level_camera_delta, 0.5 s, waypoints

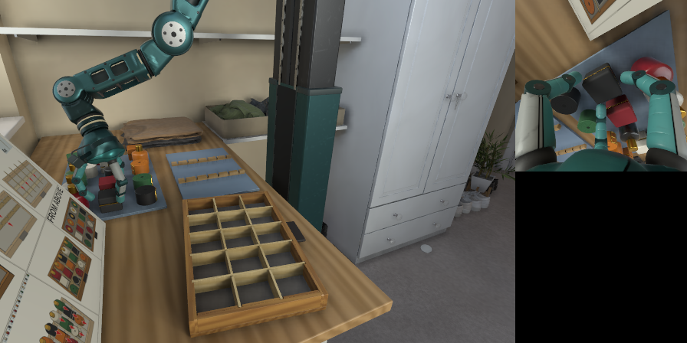R -359 366 650, 0 100 0, -82 0 57, 68, tips 0 -42 153, 37 21 152, -37 21 153. Base. Camera 1179, 1 42 91, 100 -3 0

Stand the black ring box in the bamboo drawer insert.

R500500500500500500473t500510500i492495500m509495500 B500500500
